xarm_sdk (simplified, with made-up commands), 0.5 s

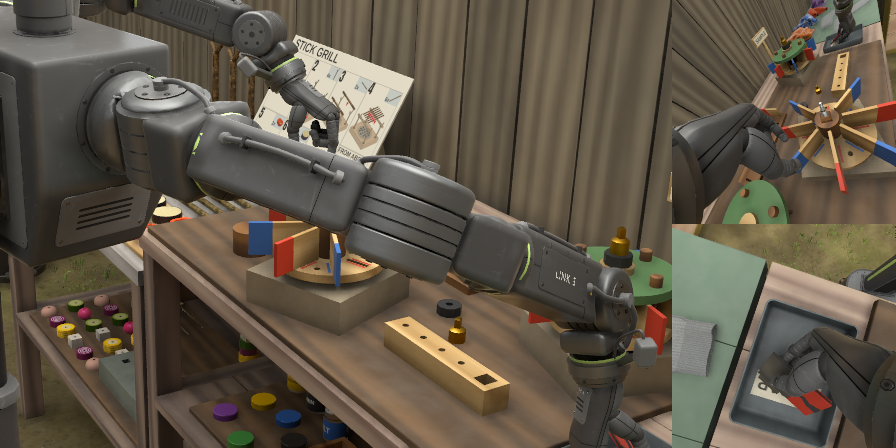R 390 -619 35, 51 -52 -68, -66 27 -70, 3, tips 13 30 104, 18 47 106, 4 44 106, -11 41 103, -23 41 92. L 500 42 199, -15 -10 -98, -55 84 0, 17, tips 13 -19 105, 13 -60 105, 6 -37 62, -8 -34 55, -17 -33 50. Base. Camera -557 -1137 705, 64 68 -36, 74 -68 3
right.set_servo_cartesian([389.8, -619.2, 35.1, -134.1, -11.8, -124.3])
right.set_gripper_position(33)
right.move_thumb(13.2, 29.6, 104.4)
right.move_index(17.8, 46.6, 105.7)
right.move_middle(3.5, 44.1, 105.7)
right.move_ring(-11.1, 40.8, 102.9)
right.move_little(-23.0, 41.1, 92.1)
left.set_servo_cartesian([499.9, 42.3, 199.0, 180.0, -10.1, -146.8])
left.set_gripper_position(177)
left.move_thumb(12.7, -18.8, 104.5)
left.move_index(12.9, -59.8, 105.5)
left.move_middle(5.7, -36.7, 62.4)
left.move_ring(-7.9, -34.3, 55.0)
left.move_little(-17.5, -33.2, 50.2)
base.move(0.0, 0.0, 0.0)

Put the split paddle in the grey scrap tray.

right.set_servo_cartesian([364.9, -604.1, 45.4, -134.1, -11.8, -124.3])
right.set_gripper_position(201)
right.move_thumb(13.1, 21.9, 104.4)
right.move_index(17.7, 54.4, 105.6)
right.move_middle(3.5, 55.0, 105.5)
right.move_ring(-11.0, 53.0, 101.9)
right.move_little(-23.0, 54.6, 92.1)
left.set_servo_cartesian([499.8, 42.4, 199.1, 180.0, -10.1, -146.8])
left.move_thumb(12.5, -19.2, 104.3)
left.move_index(12.8, -59.4, 105.5)
left.move_middle(5.7, -36.8, 62.0)
left.move_ring(-8.0, -34.1, 54.9)
left.move_little(-17.3, -33.2, 50.3)
